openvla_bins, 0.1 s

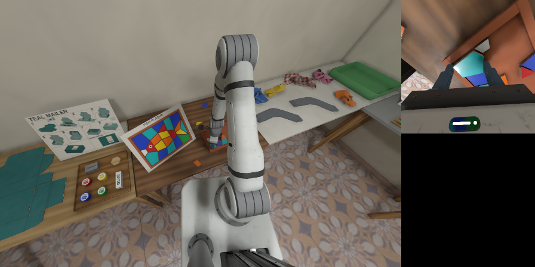R 83 64 888, 0 56 83, 19 -81 55, 61. Base. Camera 820, 0 -56 -83

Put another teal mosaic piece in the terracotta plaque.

129 128 129 128 128 128 133 128 128 128
